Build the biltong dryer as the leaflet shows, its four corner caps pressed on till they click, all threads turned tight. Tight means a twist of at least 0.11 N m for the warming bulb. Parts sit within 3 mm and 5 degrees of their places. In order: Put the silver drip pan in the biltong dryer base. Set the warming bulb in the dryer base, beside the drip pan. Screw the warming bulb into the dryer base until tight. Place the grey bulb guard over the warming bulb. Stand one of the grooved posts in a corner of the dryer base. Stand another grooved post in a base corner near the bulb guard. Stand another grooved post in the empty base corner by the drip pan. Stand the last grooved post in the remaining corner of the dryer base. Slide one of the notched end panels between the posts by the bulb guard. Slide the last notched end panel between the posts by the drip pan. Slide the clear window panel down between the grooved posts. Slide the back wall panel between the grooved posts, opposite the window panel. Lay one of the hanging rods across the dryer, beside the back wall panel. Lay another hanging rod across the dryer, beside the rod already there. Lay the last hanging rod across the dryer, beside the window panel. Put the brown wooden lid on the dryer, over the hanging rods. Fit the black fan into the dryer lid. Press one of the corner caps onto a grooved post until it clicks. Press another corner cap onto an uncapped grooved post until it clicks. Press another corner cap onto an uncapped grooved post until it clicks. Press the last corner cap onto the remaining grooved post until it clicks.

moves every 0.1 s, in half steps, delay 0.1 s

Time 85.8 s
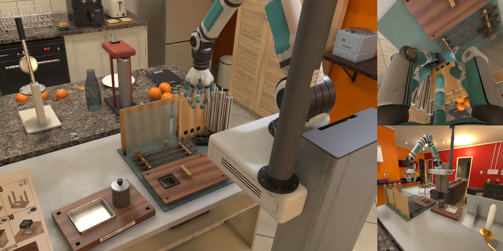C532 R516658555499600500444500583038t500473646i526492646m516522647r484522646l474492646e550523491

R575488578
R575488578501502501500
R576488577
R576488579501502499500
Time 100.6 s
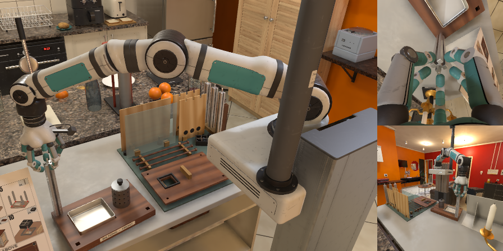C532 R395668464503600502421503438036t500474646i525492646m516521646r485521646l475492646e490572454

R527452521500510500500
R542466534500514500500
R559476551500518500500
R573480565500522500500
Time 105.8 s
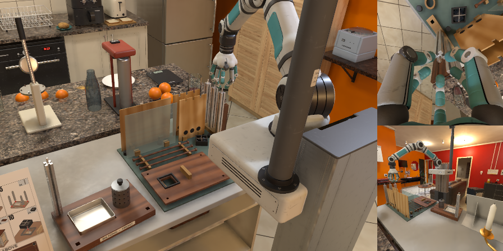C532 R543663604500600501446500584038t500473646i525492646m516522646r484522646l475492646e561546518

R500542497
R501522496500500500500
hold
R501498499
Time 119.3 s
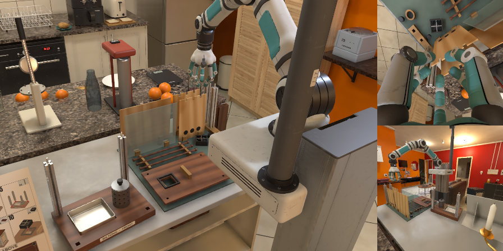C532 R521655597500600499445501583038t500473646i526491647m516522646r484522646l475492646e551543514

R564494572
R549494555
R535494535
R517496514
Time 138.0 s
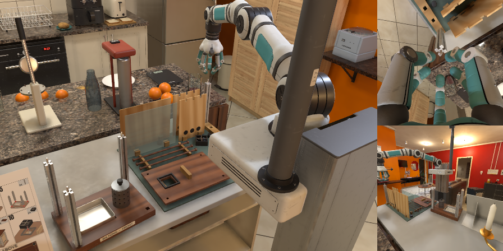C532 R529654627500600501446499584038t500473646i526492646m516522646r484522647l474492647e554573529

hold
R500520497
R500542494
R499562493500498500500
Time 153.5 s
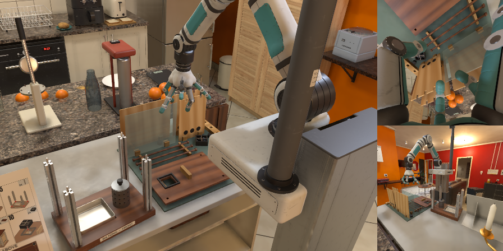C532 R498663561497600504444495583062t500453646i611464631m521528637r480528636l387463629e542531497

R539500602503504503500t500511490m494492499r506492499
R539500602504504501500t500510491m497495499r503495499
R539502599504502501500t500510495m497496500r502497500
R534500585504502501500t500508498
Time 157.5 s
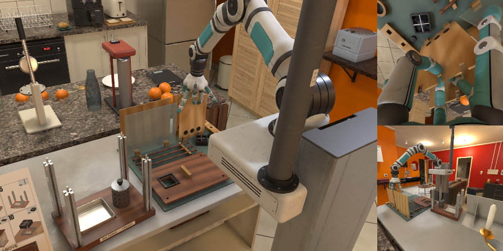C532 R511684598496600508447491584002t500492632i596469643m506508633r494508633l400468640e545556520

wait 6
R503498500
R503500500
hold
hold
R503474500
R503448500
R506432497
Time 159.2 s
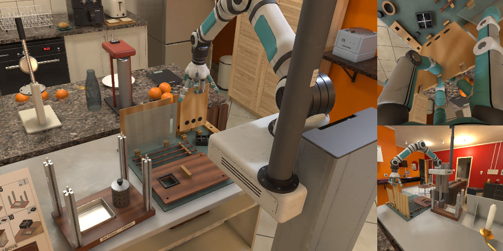C532 R513669597496600509449490586002t500492632i595469643m506508633r494508633l401468640e548546515

R509450443499524501500
R492444429499528501500
R480442418500530500500
R469444412499530499500
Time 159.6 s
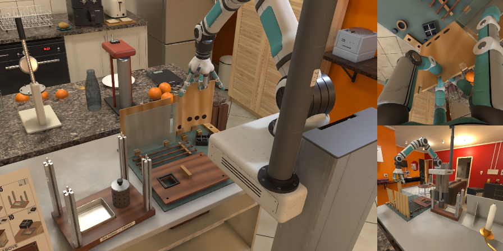C532 R515658586496599509465490593002t500492632i595469643m506508633r494508633l401468640e550534505

R465446411499532499500
R462448414499532499500
R461450415500532500500
R458452415499532501500t500514488r509485486
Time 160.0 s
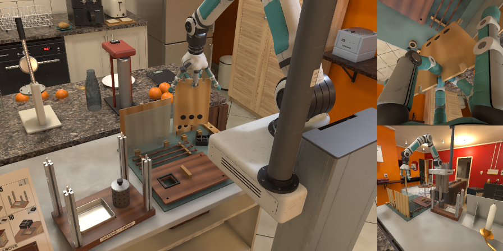C532 R508647567500599510488490599002t500492632i595469643m506508633r494508633l401468640e550523490

R455452415497532500500
R455452415497532500500
R453452416499532501500
R453454416499532501500
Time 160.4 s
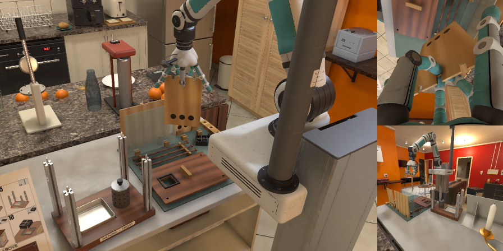C532 R498637549502599510512490599002t500492632i595469643m506508633r494508633l401468640e550516477

R453456416500532500500
R453456416499532499500
R452456415497532500500
R449458415499532501500
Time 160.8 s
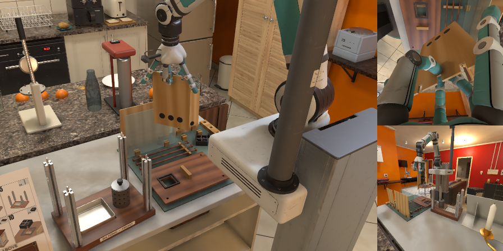C532 R487627530505599510536489593002t500492632i595469643m506508633r494508633l401468640e551512467

R449462415499532501500
R449464415499532501500
R449468415499532501500
R446472415499530501500
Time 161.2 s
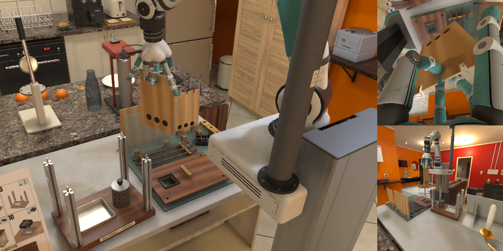C532 R475619512506599508557490582002t500492632i596469643m506508633r494508633l401468640e550511461

R446480418500530500500
R451492431500528500500
R459504445497522500500
R473512465497514500500
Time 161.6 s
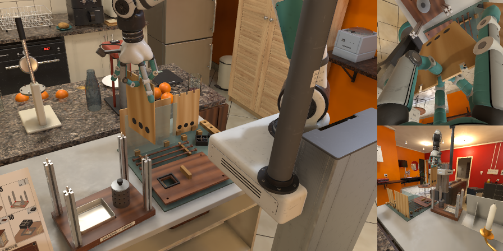C532 R463615495508599507574489567002t500492632i596469643m506508633r494508633l401468640e546512457

R487518482499508501500
R499512493
Rt500514489r509485485
R504498499
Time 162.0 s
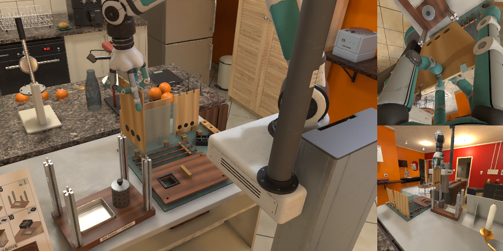C532 R459619490508599505578490561002t500492632i596469643m506508633r494508633l401468640e542513457

hold
hold
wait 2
R506498500
hold
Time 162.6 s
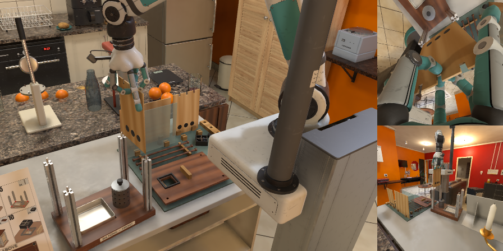C532 R459619490508600505578490561002t500492633i596469643m506508633r494508633l401468640e542513457

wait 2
R504500499
R503504497
R501508496m491486484r508484484
R501508496
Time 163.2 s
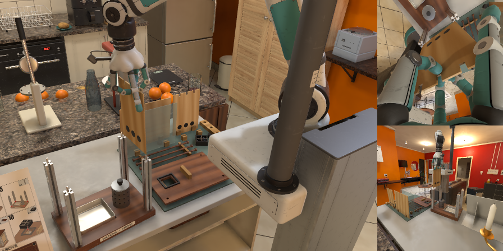C532 R459620490508600505578490561002t500492633i596469643m506508633r494508633l401468640e542514457

R501508496
R501508499
R503508500
R503508500
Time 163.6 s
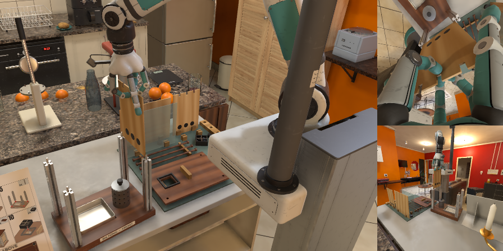C532 R458622489508600505578490561002t500492633i596469643m506508633r494508633l401468640e541514457

R504508499
R504508499
R504508499
R504508499
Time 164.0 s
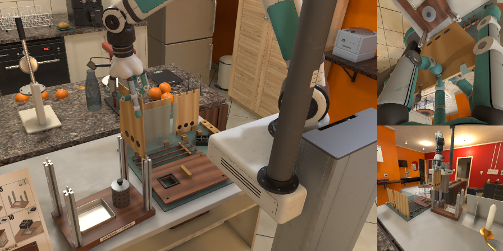C532 R458624489508600505578490561002t500492633i596469643m506508633r494508633l401468640e540514458

R504508499
hold
hold
hold
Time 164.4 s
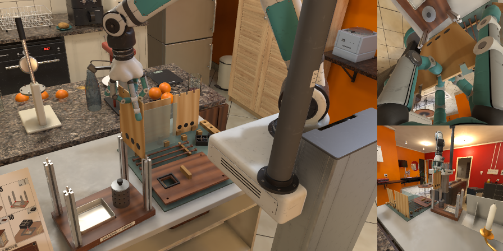C532 R458626489508600505578490561002t500492633i596469643m506508633r494508633l401468640e539515458

R503520500t500512491m491486485r507485486
R504544501t500510492m492488486r506486487
R504560501t500509494m493489488r505487488
R506566500t500508495m494489489r505488489
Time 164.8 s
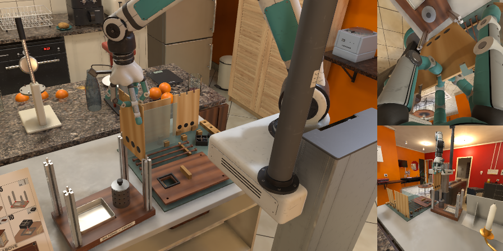C532 R459631489508600505578490561002t500492633i596469643m506507633r494507633l401468640e537516459

R506568500t500507496m494490490r505488490
R506568500499500501500m494493493r504489491
R506568500
R506568500500498503500m495494493r504490492
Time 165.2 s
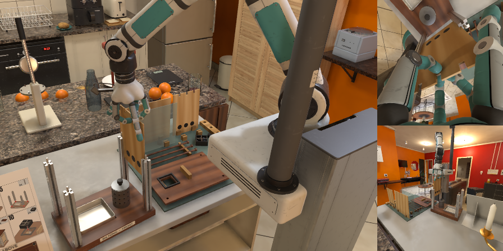C532 R459646489508600505578490562002t500491634i596468643m506507633r494507632l401468640e530520461

R504566501
R506566500t500507494r504491492
R504562499499500501500m495494494
R504554499
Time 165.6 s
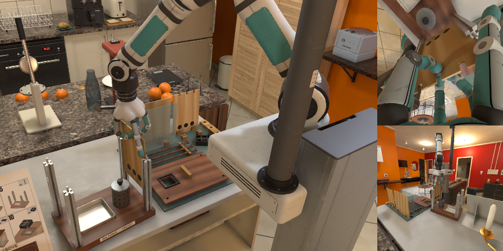C532 R459661490507600505578491562002t500491634i596468643m506507633r494507633l401468640e523526464

R504544501
R504538501r503491493
R503534500
R504530499
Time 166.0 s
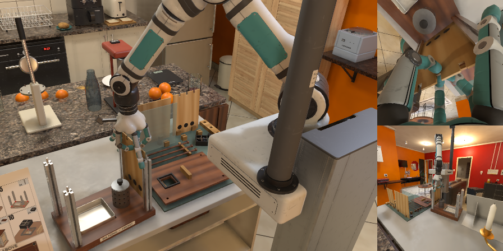C532 R459672490507600504578492562002t500490634i596468643m506507633r494507632l401468640e517531466

R504524499
R501516499
hold
hold
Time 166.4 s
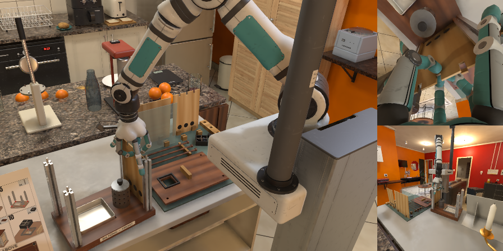C532 R459678490507600504578492562002t500490633i596468643m506507633r494507632l401468640e514534467

hold
R503498500r503492494
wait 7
Rt500506496i503499498m497496496r501494496
R503500500t500502499i501500500m500499499r500498499
R504502499t500499500m501500500r499500500
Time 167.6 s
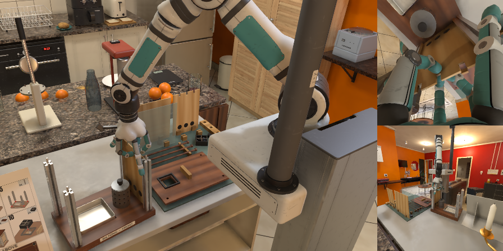C532 R459678490507600504578492562003t500490633i596468643m506507633r494507632l401468640e514534467

Rm501501500r499501500
Rt500498500m501501500r499501500
Ri499500501
R503498500t500496500i501499499m502503500r498503500l498499499
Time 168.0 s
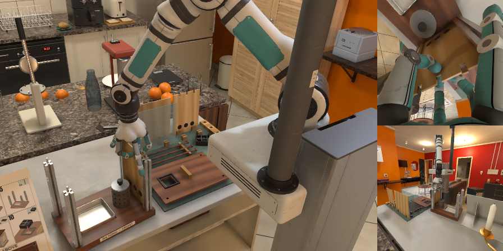C532 R459678490507600504578492562006t500489634i596468642m507508633r492508633l401468640e514535467

Rt500494500i507498495m503506500r497506500l494498495
Rt500492500i510497493m504508500r496508500l491497493
Rt500495499i509497493l493497494
Rt500497499i511497491
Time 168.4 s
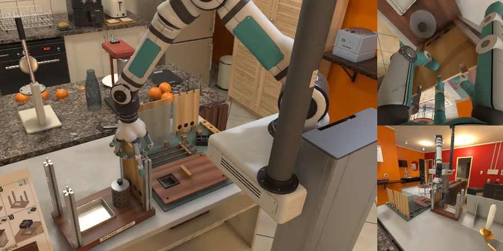C532 R459678490507600504578492562020t500482633i601467639m510514633r489514632l396467637e514535467

Rm501501500l495498495
Ri507498494l493498494
hold
hold
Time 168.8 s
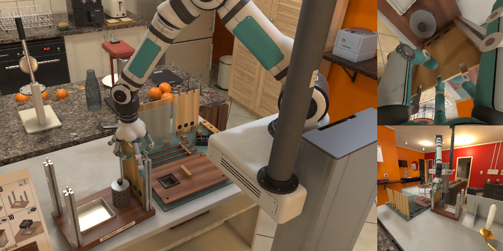C532 R459678490507600504578492562024t500480632i606466636m512516633r488516633l389464631e514535467

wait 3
R504492499
R504472499
R504448501500498500500t500498500m501502500r499502500
R508430511500490500500
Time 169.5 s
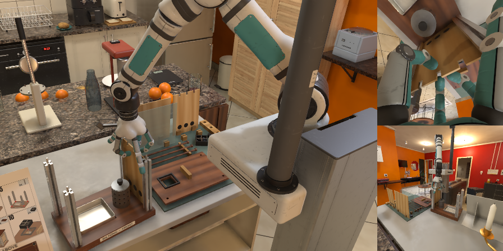C532 R459675490507600504578492563024t500480632i606466636m512516633r488516633l387463629e515533467

R514428525500484500500
R521438544500478500500
R527452561500474500500
R532466581500470500500
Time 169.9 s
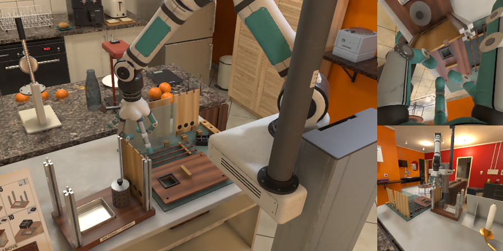C532 R462661497506600505568492572028t500478632i606466636m513518633r487518633l387463629e524526466

R538478592500468500500
R539486596501468499500
R539492596503468500500
R541498598501468501500
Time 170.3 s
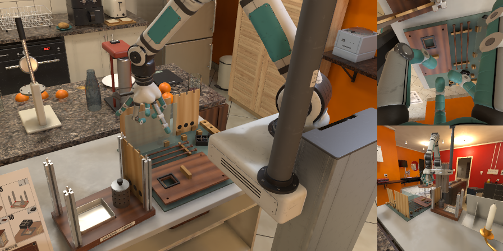C532 R469657517505600506549492587028t500478632i606466636m513518633r487518633l387463629e530524473

R541500598501468501500
R541504598501466499500
R542506596501466499500
R541508598503468500500
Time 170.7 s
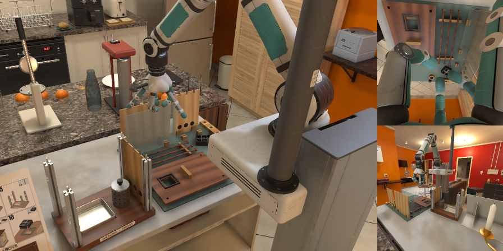C532 R478658538503600507526492596028t500478632i606466636m513518633r487518633l387463629e533526482

R541508598501468501500
R539508596501468501500
R539508596503468500500
R541508598503466500500
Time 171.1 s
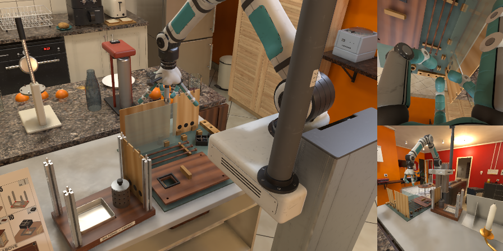C532 R486660560500600508503492600028t500478632i606466636m513518633r487518633l387463629e535531493

R541508598501466501500
R541508598501468501500
R541508598501468499500
R538506598501468499500
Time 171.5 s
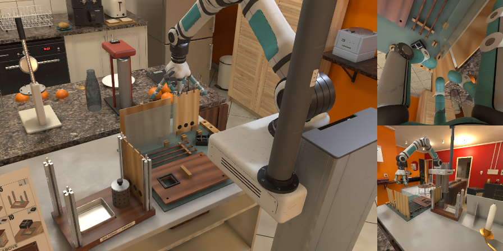C532 R494662581498600508478492597028t500478632i606466636m513518633r487518633l387463629e539539504

R537506596501468501500
R538504595501468501500
R535502589503470500500
R527500569503476500500
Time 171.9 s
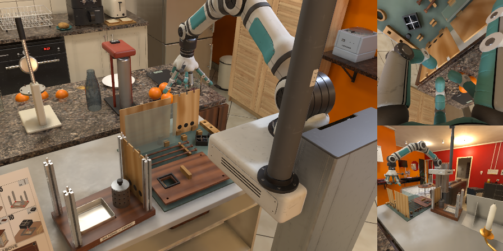C532 R501663602496600507455492589028t500478632i606466636m513518633r487518633l387463629e542550515

R518498547501484501500
R510496521
R504498504
hold
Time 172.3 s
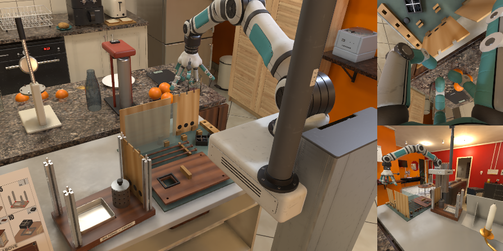C532 R504664611495600507447491584028t500478632i606466636m513518633r487518633l387463629e544559521

hold
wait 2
R500498497
hold
hold
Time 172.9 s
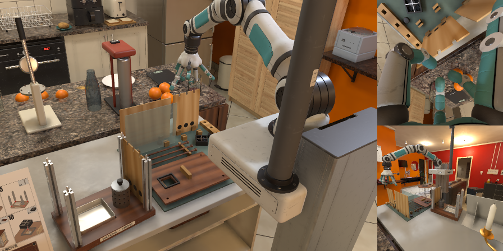C532 R504664611495600508447491584028t500478632i606466636m513518633r487518633l387463629e544559521

R501502499
R503522497
R503546494
R503564494
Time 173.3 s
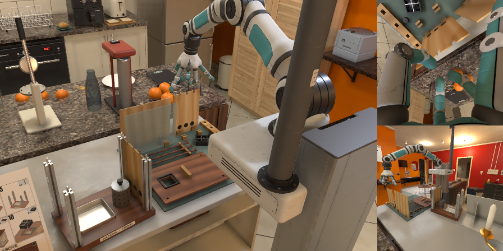C532 R504666611495600508447491584028t500478632i606466636m513518633r487518633l387463629e544560521

R501568496501498499500
R501562496
R501550496500500500500t500502500i507498493m499498500r501499500
R504528496t500501500m500499500
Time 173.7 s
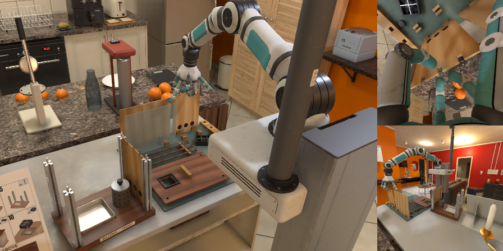C532 R504680610496600508446491584028t500478632i606466636m513518633r487518633l387463629e542567523

R506508494t500504497i506498495m497496497r503496497l501500501
Rt500501500i505498495m499499500r501499500l501500500
Rm499499500
Rt500504498i502499498m497496498r502497498l501500501
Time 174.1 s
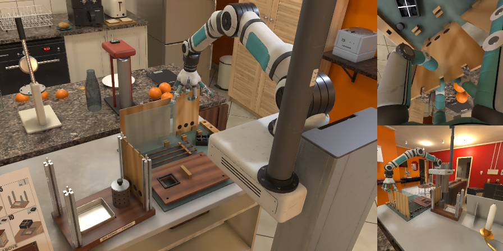C532 R504684610495600508446491584022t500481631i609465632m511515632r489516631l388463630e542569524

Rt500500501i503499497m499499500r500499500l497499497
Rt500503501m498497501r502497501
Rt500503502m498497502r502498502l497499497
Rt500504501r503497501
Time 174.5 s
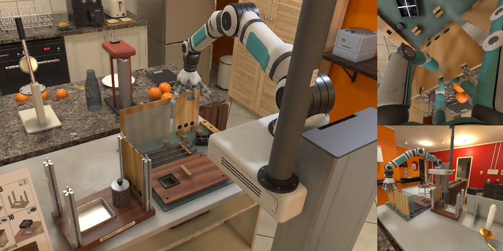C532 R504684610495600508446491584019t500482632i609464633m510513632r489514632l390464632e542569524

Rt500505500m497496500r503496500
Rt500505500m497495500r503495500
Rt500505500m497495500r503495500
Rt500505500m496495500r503495500
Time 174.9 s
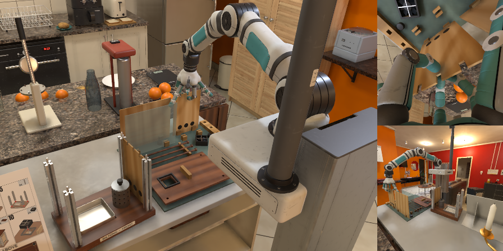C532 R504684610495600508446491584008t500488633i609464632m507509633r492510633l390464631e542569524

Rt500501500m498499499r504495500
Rt500501499m498498498r505496500
Rt500508494i502499498m494493493r506494493l499500499
Rt500514488i499500501m491489488r508490487l502501502
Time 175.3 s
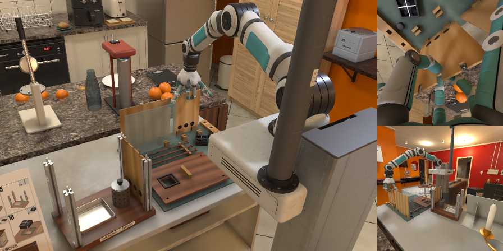C532 R504684610495600508446491584003t500490634i609464632m507507635r494507636l390464631e542569524

Rt500517485i496501503m488486485r510488484l505502504
Ri494502505l506502505
Ri494502505m489485485l506502505
Ri494502505l506502505
Ri496501503r510487484
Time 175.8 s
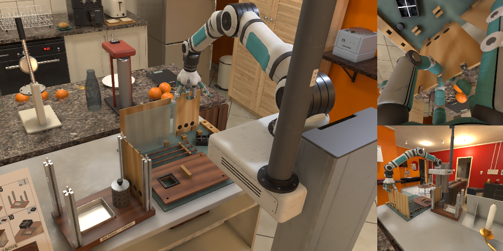C532 R504684610495600508446491584002t500491633i603466638m506507634r494507634l396466637e542569524

hold
hold
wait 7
R501470499
R503442497
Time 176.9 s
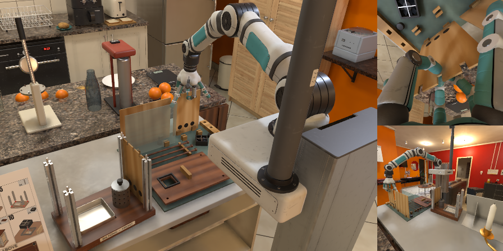C532 R504684610495600508446491584002t500491633i600467640m506507634r494507634l400468640e542569524

R511422492500496500500
R523418483500492500500
R537418469500488500500
R547424453500482500500
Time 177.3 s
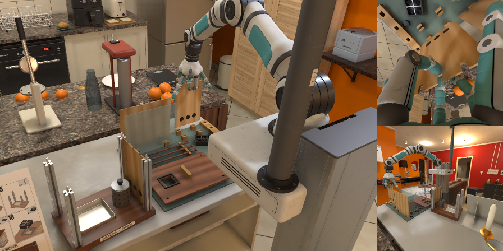C532 R506669608495600508444491582002t500491633i600467640m506507634r494507634l400468640e544558520

R544428439500478500500
R534428427500476500500
R517432415497476500500
R504436408497478500500
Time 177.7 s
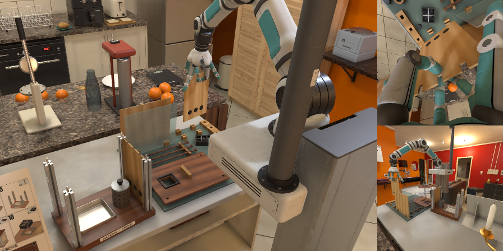C532 R515654596494599508432490573002t500491633i600467640m506507634r494507634l400468640e551538509

R493442405499478499500
R483446404499476499500
R476450402499476499500
R472454401497476500500
